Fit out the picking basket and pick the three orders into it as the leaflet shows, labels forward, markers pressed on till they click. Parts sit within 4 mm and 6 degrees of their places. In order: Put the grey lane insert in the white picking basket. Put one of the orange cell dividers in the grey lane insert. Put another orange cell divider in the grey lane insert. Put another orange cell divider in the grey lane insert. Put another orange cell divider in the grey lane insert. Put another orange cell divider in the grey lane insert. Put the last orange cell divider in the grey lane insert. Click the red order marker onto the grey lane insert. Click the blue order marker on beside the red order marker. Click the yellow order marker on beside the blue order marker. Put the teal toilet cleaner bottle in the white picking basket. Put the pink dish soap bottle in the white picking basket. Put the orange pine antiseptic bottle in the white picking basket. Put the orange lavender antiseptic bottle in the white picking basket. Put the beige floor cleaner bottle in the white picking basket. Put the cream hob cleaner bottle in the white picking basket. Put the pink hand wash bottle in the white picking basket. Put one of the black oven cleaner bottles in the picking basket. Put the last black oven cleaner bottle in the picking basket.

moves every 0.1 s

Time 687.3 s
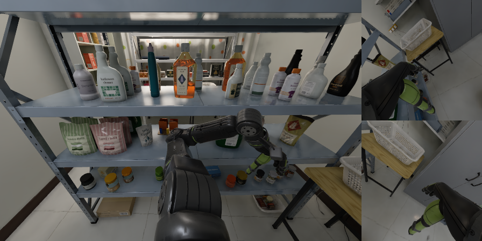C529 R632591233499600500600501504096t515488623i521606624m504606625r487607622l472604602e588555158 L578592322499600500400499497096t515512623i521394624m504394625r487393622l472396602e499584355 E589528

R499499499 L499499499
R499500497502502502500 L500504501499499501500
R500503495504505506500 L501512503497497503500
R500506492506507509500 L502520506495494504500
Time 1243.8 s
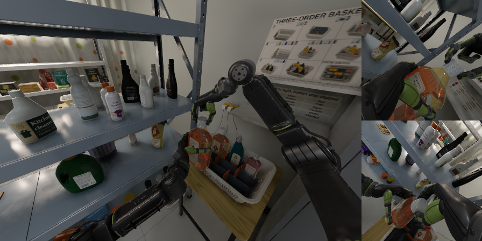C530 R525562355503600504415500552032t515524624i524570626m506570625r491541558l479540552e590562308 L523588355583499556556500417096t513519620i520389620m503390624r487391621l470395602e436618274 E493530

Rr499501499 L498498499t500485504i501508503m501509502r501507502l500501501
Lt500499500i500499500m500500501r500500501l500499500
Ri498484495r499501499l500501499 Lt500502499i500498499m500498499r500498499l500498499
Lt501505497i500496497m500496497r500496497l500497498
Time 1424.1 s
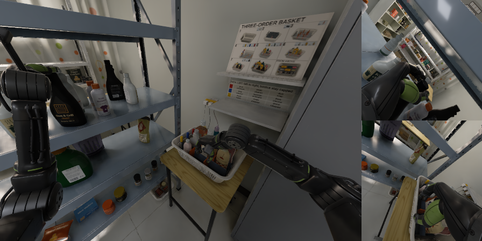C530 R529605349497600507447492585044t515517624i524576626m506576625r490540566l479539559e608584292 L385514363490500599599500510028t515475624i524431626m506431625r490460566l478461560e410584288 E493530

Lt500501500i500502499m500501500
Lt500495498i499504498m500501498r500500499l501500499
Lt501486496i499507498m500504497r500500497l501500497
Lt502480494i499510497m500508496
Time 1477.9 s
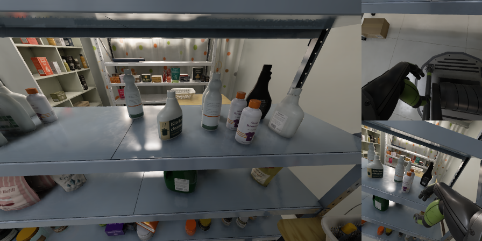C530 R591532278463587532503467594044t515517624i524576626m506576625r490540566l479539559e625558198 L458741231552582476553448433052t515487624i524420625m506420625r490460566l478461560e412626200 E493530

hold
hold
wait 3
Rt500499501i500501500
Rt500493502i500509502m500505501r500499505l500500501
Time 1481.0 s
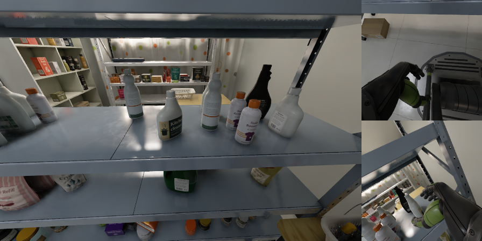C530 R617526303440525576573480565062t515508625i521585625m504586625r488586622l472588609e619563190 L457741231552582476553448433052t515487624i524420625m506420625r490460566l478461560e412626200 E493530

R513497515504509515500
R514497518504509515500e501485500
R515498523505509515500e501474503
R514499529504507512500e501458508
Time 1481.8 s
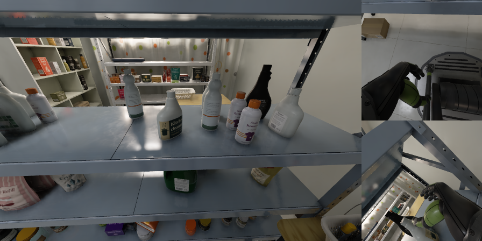C530 R630525328448500586586500552062t515508625i521585625m504586625r488586622l472588609e625541202 L458741231552582476552448433052t515487624i524420625m506420625r490460566l478461560e412626200 E493530

R509502541500499500500
R509502541500499500500
R508502541500499500500
R508501542500498500500
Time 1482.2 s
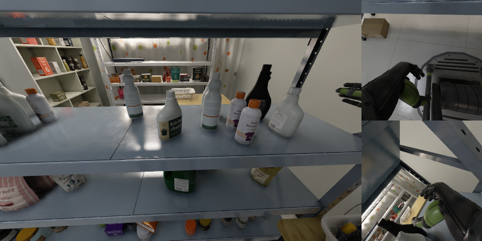C530 R633526346446500584584500554062t515508625i521585625m504586625r488586622l472588609e632544219 L457741231552582476553448433052t515487624i524420625m506420625r490460566l478461560e412626200 E493530

R508501542
R508502542500498500500
R507502541500497501500
R500502536500494501500
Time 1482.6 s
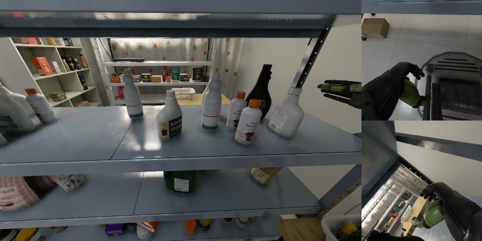C530 R637527364443500582582500557062t515508625i521585625m504586625r488586622l472588609e635551239 L457741231552582476553448433052t515487624i524420625m506420625r490460566l478461560e412626200 E493530

R490501525500490500500
R482499516500487499500
R479499511500486499500
R478499509500485500500
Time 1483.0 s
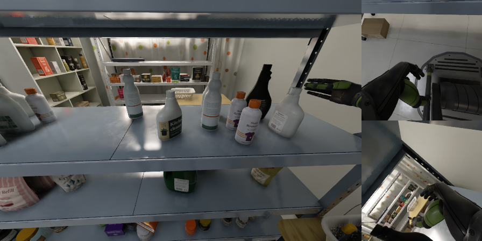C530 R630528372428500570570500572062t515508625i521585625m504586625r488586622l472588609e634557252 L457741230552582476553448433052t515487624i524420625m506420625r490460566l478461560e412626199 E493530

R479498509500485500500
R479499510500486500500
R478500510500486500500
R478500510500485500500
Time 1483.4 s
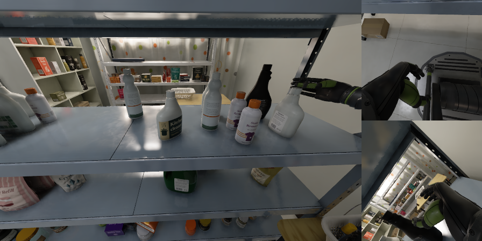C530 R621528375414500552552500586062t515508625i521585625m504586625r488586622l472588609e631561263 L457741230552582476553448433052t515487624i524420625m506420625r490460566l478461560e412626199 E493530

R479499510500485500500
R478499510500486500500
R478499510500486500500
R479499509500487500500
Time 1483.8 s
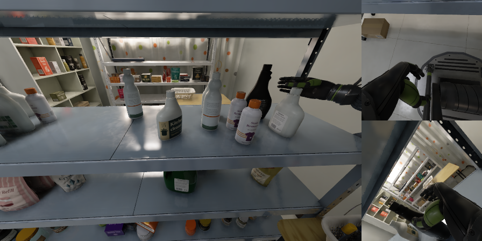C530 R611527378405500531531500595062t515508625i521585625m504586625r488586622l472588609e625562276 L457741230552582476553448433052t515487624i524420625m506420625r490460566l478461560e412626199 E493530

R482499508500489500500
R487499505500492500500
hold
hold
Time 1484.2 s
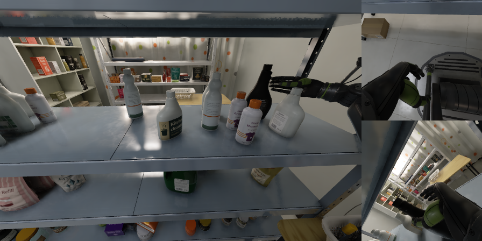C530 R606527380402500519519500598062t515508625i521585625m504586625r488586622l472588609e620561284 L457741230552582476553448433052t515487624i524420625m506420625r490460566l478461560e412626199 E493530

hold
hold
hold
R498499498
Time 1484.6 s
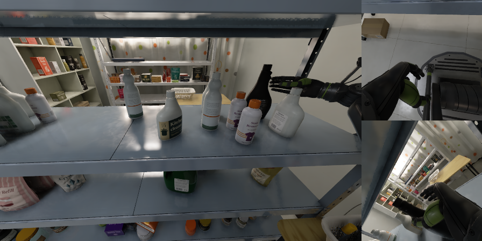C530 R606527380402500520520500598062t515508625i521585625m504586625r488586622l472588609e620561284 L457741230552582476553448433052t515487624i524420625m506420625r490460566l478461560e412626199 E493530

hold
R499498498
hold
hold
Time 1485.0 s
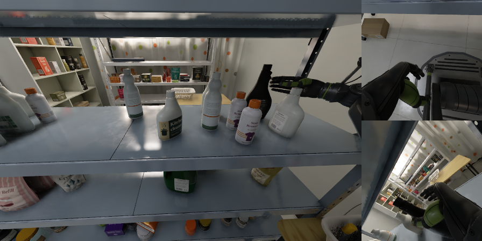C530 R606527380402500520520500598062t515508625i521585625m504586625r488586622l472588609e621561284 L457741230552582476553448433052t515487624i524420625m506420625r490460566l478461560e412626199 E493530

R489498500500501499500
R480498501500503499500
R476498501
R476498501500501500500
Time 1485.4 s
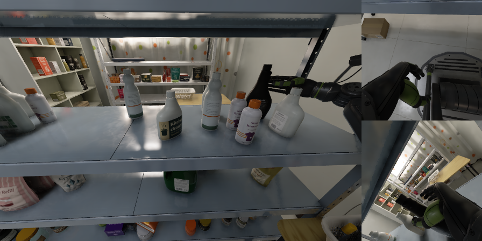C530 R598527380403500522522500597062t515508625i521585625m504586625r488586622l472588609e622563281 L457741230552582476553448433052t515487624i524420625m506420625r490460566l478461560e412626199 E493530

R478499503e502500498
R481499503
R488498501
hold
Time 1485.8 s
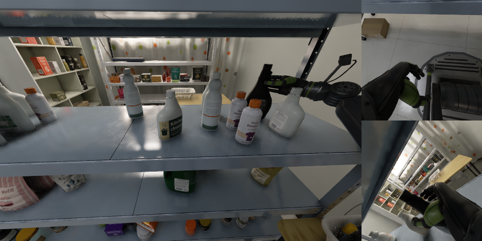C530 R592527381403500523523500597062t515508625i521585625m504586625r488586622l472588609e623563280 L457741230552582476553448433052t515487624i524420625m506420625r490460566l478461560e412626199 E493530

hold
hold
Rt500505500i500495500m500495500r500495500l500494500
hold
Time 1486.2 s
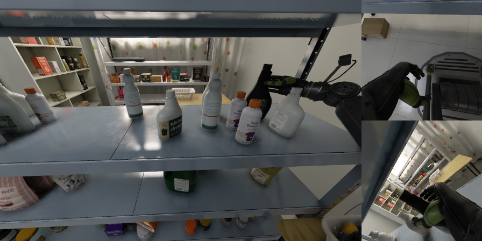C530 R592527381403500523523500597058t515510625i521583625m504583625r488583622l472584609e623563280 L457741230552582476553448433052t515487624i524420625m506420625r490460566l478461560e412626199 E493530

Ri500495500m500495500r500495500l500495500
Rt500504500i500495500m500495500r500495500l500494500
Rt500504500i500495500m500495500r500495500l500494500
Rt500504500i500495500m500495500r500495500l500494500
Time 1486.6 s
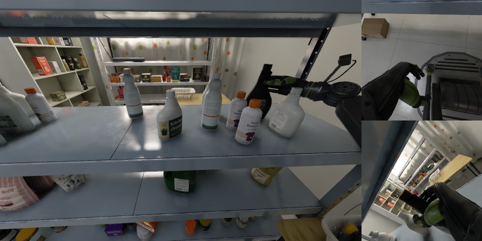C530 R592527381403500523523500597046t515515625i521577625m504577625r488577622l472577609e623563280 L457741230552582476553448433052t515487624i524420625m506420625r490460566l478461560e412626199 E493530

Rt500504500i500495500m500495500r500495500l500494500
Rt500504500i500495500m500495500r500495500l500494500
Rt500504500i500495500m500495500r500495500l501499500
Rt500505500i500495500m500495500r500495500
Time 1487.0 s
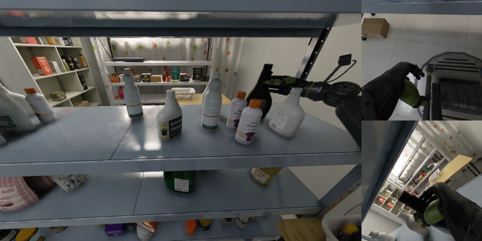C530 R592527382403500523523500597036t515520625i521570625m504571625r488572622l473573609e623563280 L457741230552582476553448433052t515487624i524420625m506420625r490460566l478461560e412626199 E493530

Rt500505500i500495500m500495500r500499500l500502500
Rt500502500i500495500m499498500
Rt500500499i500497500m500501500r500501500
Rt500512498i500495499m500497499r500498499l500499500
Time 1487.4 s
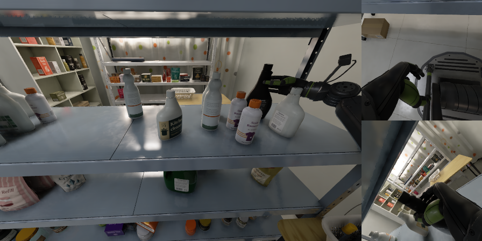C530 R592527382403500523523500597033t515520624i521567626m504570626r488572622l473574609e623563280 L457741230552582476553448433052t515487624i524420625m506420625r490460566l478461560e412626199 E493530

Rt502523494i500490497m500494498r500497499
Rt503531491i499486495m500491497r500496499l500498500
Rt502528491i499485495
Rt502528491i499484495m500490497l500498500
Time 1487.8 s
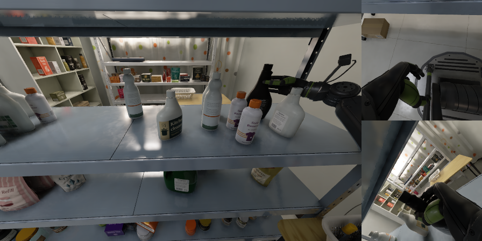C530 R592527382403500523523500597029t515524624i521567625m504569625r488571621l473573609e623563280 L457741230552582476553448433052t515487624i524420625m506420625r490460566l478461560e412626199 E493530

R499498499
R499494499
R499489499
R499485498
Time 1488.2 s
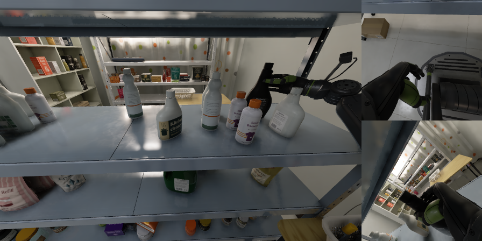C530 R592525382403501522522500597029t515524624i520567625m503569625r487571621l473572609e622562281 L457741230552582476553448433052t515487624i524420625m506420625r490460566l478461560e412626199 E493530

R498484498500501501500
R498488498
hold
hold
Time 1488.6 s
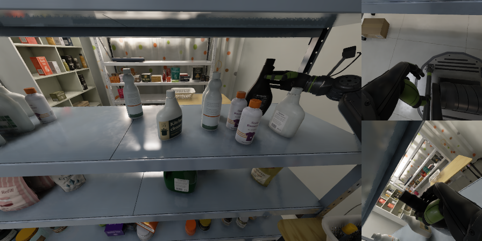C530 R592522382403500523523501597029t515524624i520567625m503569625r487571621l473572609e622561281 L457741230552582476553448433052t515487624i524420625m506420625r490460566l478461560e412626199 E493530

hold
R510497496500504500500 Lt500508501i500491500m500491500
R521497493500509500500
R527497491501512499500 Lt500507500
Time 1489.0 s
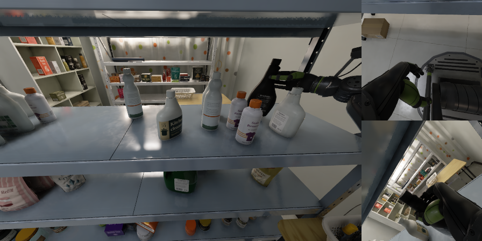C530 R598522381405500532532501595029t514524624i520567625m503569626r488571621l473572609e624561278 L457741230552582476553448433066t515494625i524412626m506412626r490460566l478461560e412626199 E493530

R529497490501513499500 Li500498500
R529497491500513500500
R527497492500513500500
R527497492500513500500
